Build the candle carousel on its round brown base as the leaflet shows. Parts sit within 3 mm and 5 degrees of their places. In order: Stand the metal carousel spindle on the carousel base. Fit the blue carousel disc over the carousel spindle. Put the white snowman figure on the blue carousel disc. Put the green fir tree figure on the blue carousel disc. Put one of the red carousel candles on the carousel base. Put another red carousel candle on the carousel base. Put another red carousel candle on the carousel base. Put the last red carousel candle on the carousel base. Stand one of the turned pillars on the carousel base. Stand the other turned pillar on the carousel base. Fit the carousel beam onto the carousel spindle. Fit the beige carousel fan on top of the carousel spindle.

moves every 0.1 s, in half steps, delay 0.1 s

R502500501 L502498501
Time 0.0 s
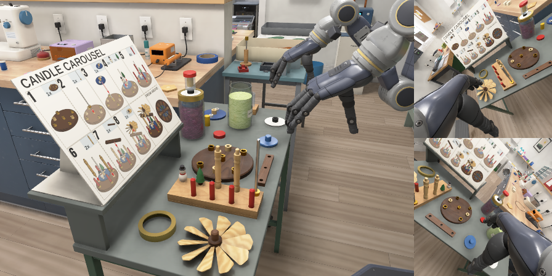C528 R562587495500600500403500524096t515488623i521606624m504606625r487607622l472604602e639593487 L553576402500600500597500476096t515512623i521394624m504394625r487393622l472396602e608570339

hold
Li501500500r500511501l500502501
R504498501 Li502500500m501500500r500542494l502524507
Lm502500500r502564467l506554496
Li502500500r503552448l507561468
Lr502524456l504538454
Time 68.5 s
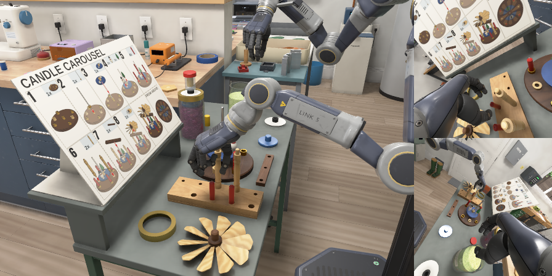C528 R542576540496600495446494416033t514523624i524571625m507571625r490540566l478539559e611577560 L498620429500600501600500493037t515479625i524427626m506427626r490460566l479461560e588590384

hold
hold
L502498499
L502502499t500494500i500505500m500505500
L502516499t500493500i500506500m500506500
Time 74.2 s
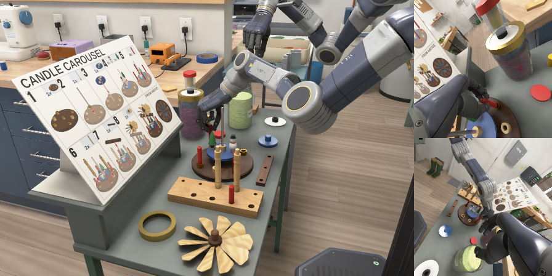C528 R542576540496600495446494416033t514523624i524571625m507571625r490540566l478539559e611577560 L499622496499600500600501493006t515463625i524443626m506442626r490458558l479459552e553575419

L505510497
L503512497499500502500
L501514496
L501514498
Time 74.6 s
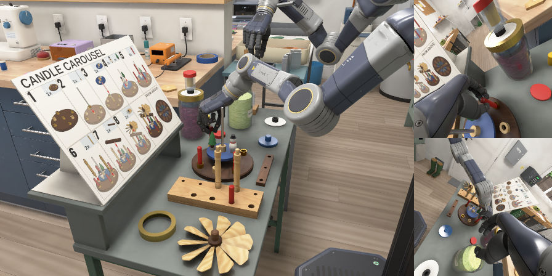C528 R542576540496600495446494416033t514523624i524571625m507571625r490540566l478539559e611577560 L500624496497600500600503493006t515463624i524443626m506443625r490458558l479459552e554576419

L502514499
L502510499
hold
hold
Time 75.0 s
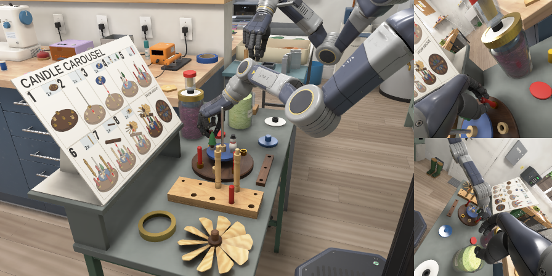C528 R542576540496600495446494416033t514523624i524571625m507571625r490540566l478539559e611577560 L499627496497600499600503493006t515463624i524443626m506443625r490458558l479459552e554576419

hold
L501498496t500496499i500502499m500502499
Lt500499500i500501500m500501500
Lt500502500i500498500m500498500
L502492499t500503500i500497500m500497500
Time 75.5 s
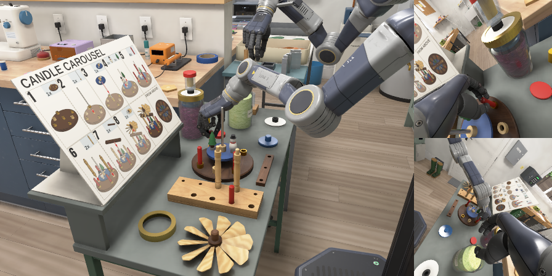C528 R542576540496600495446494416033t514523624i524571625m507571625r490540566l478539559e611577560 L499627496497600500600503493007t515464625i524443626m506442626r490458558l479459552e554576419

L502470499t500504500i500496500m500496500
L499446496t500507500i500492500m500492500r500500502l500501502
L488432484t500512500i499488500m500488500r500500503l500500503e478480489
L476428468r500500504l500500503e475478480
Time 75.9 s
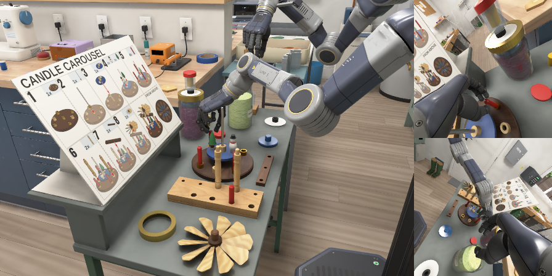C528 R542576540496600495446494416033t514523624i524571625m507571625r490540566l478539559e611577560 L499619496497600500600503493019t515470625i524436626m506436626r490458559l479459553e552574418

L464446445r500500503l500500503e486486464
L456468424e496496451
L461480409500502500500r500500502e506506437
L475486403501504498500r500500502l500500502e516512432
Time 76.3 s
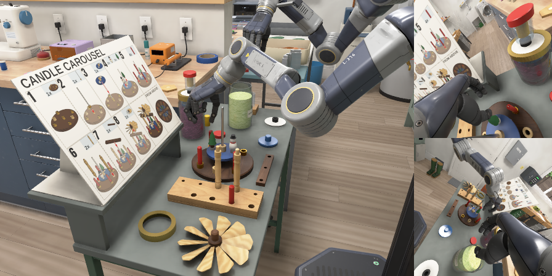C528 R542576540496600495446494416033t514523624i524571625m507571625r490540566l478539559e611577560 L491609483496600500600503493036t515478625i523428626m506428626r490458562l478459557e551573407

L496484403501506498500e528516429
R502498499 L512478403501508498500r500501501
L528472406499510498500r500501501l500501501
L539470412499510498500
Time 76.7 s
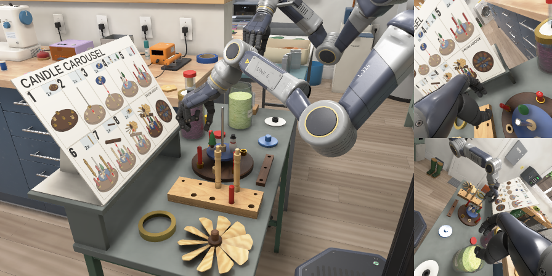C528 R542576540496600495446494416033t514523624i524571625m507571625r490540566l478539559e611577560 L490605461498600500599502488036t515479625i523428626m506428626r490458564l478459559e559577391

L545470413499510498500r500501501
L549474414499508496500r500501501l501501500e555514448
L553482416501506496500e564516455
L553496416e577524467
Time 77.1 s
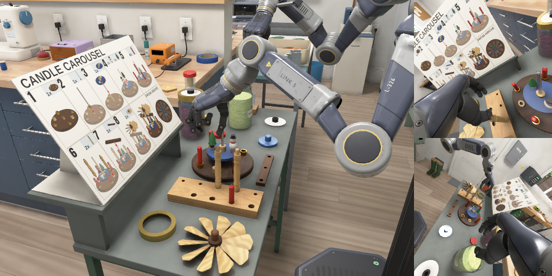C528 R542576540496600495446494416033t514523624i524571625m507571625r490540566l478539559e611577560 L499599445499600500598501481036t515479625i523428626m506428626r490459565l478461559e569581382

L548524423e593532484
L541552433
L527574452
L517586472498500499500
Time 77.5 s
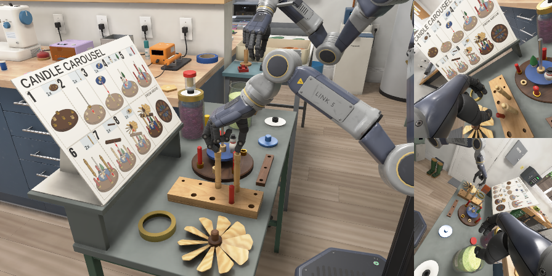C528 R542576540496600495446494416033t514523624i524571625m507571625r490540566l478539559e611577560 L509606426500600501598501480036t515479625i523428626m506428626r490460566l479461559e596590381

L508578488e553518531
L504560495
L503534497
hold
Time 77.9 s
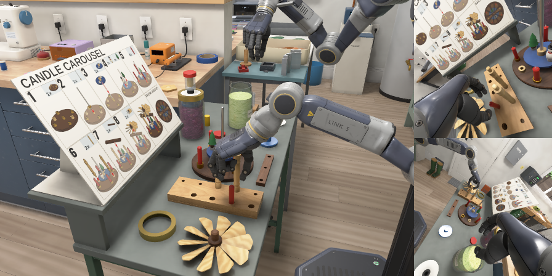C528 R541576540496600495446494416033t514523624i524571625m507571625r490540566l478539559e611577560 L511621424500600500598500480036t515479625i523428626m506428626r490460566l479461559e604593386

hold
hold
hold
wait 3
L502516501t500494500i500506500m500506500
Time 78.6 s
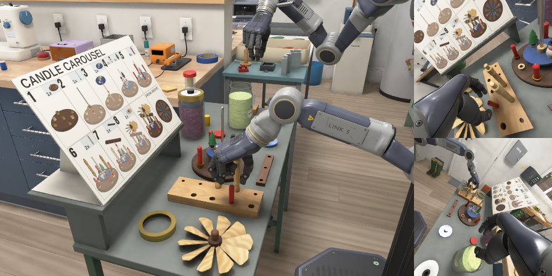C528 R542576540496600495446494416033t514523624i524571625m507571625r490540566l478539559e611577560 L511622424500600500598500480036t515479625i523428626m506428626r490460566l479461559e604593386

L502532501
L502534499t500494500i500506500m500506500
L502528499t500494500i500506500m500506500
L502516499t500495500i500506500m500506500
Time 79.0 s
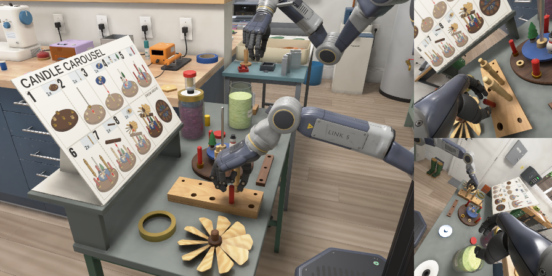C528 R542576540496600495446494416033t514523624i524571625m507571625r490540566l478539559e611577560 L511629424500600500598500480022t515472625i523435626m506435626r490460566l479461559e607593388

Lt500495500i500506500m500506500
Lt500495500i500506500m500506500
Lt500495500i500506500m500506500
Lt500494500i500506500m500506500
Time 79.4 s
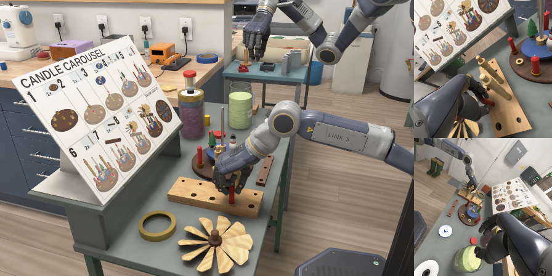C528 R542576540496600495446494416033t514523624i524571625m507571625r490540566l478539559e611577560 L511629424500600500598500480009t515466625i524442626m506442626r490460566l479461559e607593388

Lt500499499i500502499m500506499
Lt501495498i500503498m500502498
Lt501490496i499504498m500503497r500500498l500499498
Lt501490497i499503499m500501498r500500497
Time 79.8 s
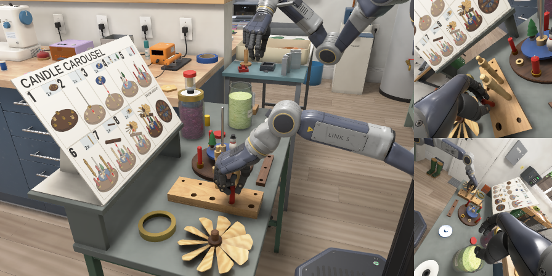C528 R542576540496600495446494416033t514523624i524571625m507571625r490540566l478539559e611577560 L511629424500600500598500480007t515466624i524444625m507444625r490460565l479461559e607593388

Lt500493498l501500497
Lt500494499m499503499r500500497l500500498
L502496499l500500498
L502478499r500499498l500499498
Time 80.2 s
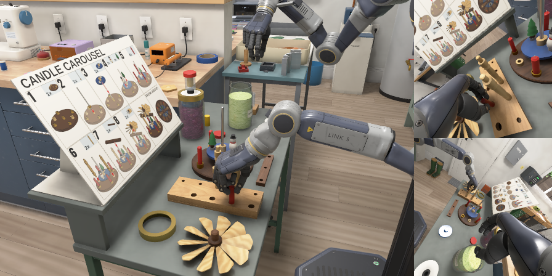C528 R542576540496600495446494416033t514523624i524571625m507571625r490540566l478539559e611577560 L511629424500600500598500480007t515465625i524443626m506443625r490460562l479460556e607593388

L502458501500502500500r500499498
L502444501500506500500t501493498
L501432502500512500500l500500499
L497416510500522500500i499504499r499499499e439472446
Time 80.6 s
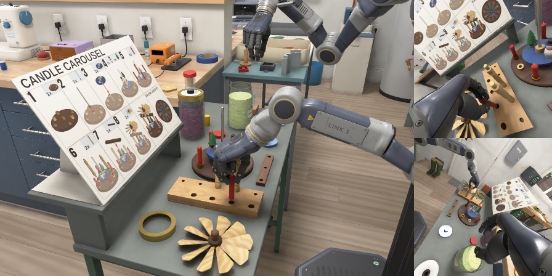C528 R542576540496600495446494416033t514523624i524571625m507571625r490540566l478539559e611577560 L511617424500600500597500475006t515465625i524443626m506443625r490459560l479460554e602592384

L492402520500528500500e415458435
L489400536500530500500e402452445
L491408552502530501500t501492497i499505498m500504498r500500499l500499499e398448463
L497426572502530499500
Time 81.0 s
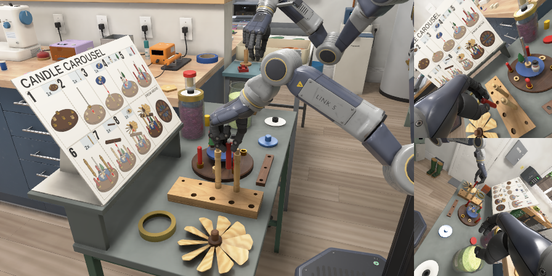C528 R542576540496600495446494416033t514523624i524571625m507571625r490540566l478539559e611577560 L509599430500600500590500457006t515465625i524443626m506443625r490458559l478460554e587585375

L507448588500530500500t501492498r500499499
L524480595500530500500r500499499
L539506593500530500500
L551528588502530501500e488508528
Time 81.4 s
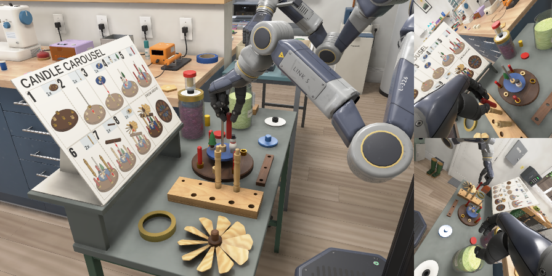C528 R541576540496600495446494416033t514523624i524571625m507571625r490540566l478539559e611577560 L513591452500600499576499435006t515465625i524444625m506444625r490457558l478459553e568577377

L557540582502528501500e501514525
L558546578502518501500e505520533
L554548577502508501500
L540546583500504500500
